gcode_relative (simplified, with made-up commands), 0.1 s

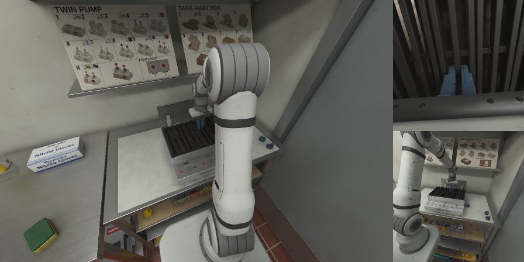R 533 -99 1037, 0 0 -100, -4 100 0, 9. Base. Camera 2 121 1542, 68 -25 -68, -35 -94 0

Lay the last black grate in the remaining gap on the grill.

G91 G1 X-0.2 Y0.2 Z10.3 A0.0 B0.0 C0.0 S23.6
